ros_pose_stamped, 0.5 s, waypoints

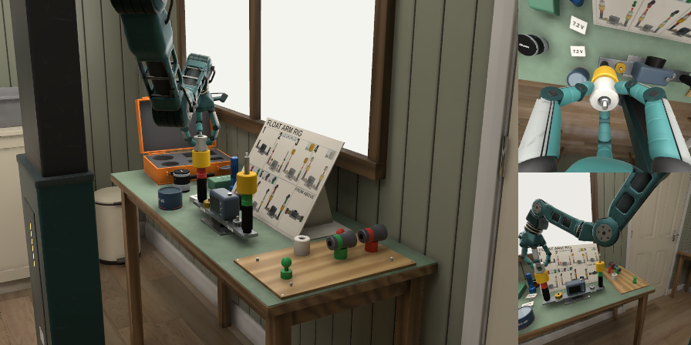R 386 414 219, 2 0 -100, -35 -94 0, 36, tips 0 -27 152, 22 13 152, -22 13 152. Base. Camera -345 -1297 635, 46 85 -27, 88 -48 0
pose: {position: {x: 0.3863, y: 0.4143, z: 0.2187}, orientation: {x: -0.984, y: 0.177, z: -0.008, w: 0.001}}
gripper: {position: 0.0357}
thumb: {thumb_x: 0.0000, thumb_y: -0.0269, thumb_z: 0.1518}
index: {index_x: 0.0225, index_y: 0.0130, index_z: 0.1517}
middle: {middle_x: -0.0222, middle_y: 0.0128, middle_z: 0.1519}
base: {forward: 0.0000, left: 0.0000, turn_left: 0.000}

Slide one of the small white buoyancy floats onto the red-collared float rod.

pose: {position: {x: 0.3863, y: 0.4144, z: 0.2176}, orientation: {x: -0.984, y: 0.177, z: -0.008, w: 0.001}}
gripper: {position: 0.0478}
thumb: {thumb_x: 0.0000, thumb_y: -0.0337, thumb_z: 0.1520}
index: {index_x: 0.0290, index_y: 0.0169, index_z: 0.1520}
middle: {middle_x: -0.0291, middle_y: 0.0169, middle_z: 0.1522}
base: {forward: 0.0001, left: 0.0000, turn_left: 0.000}
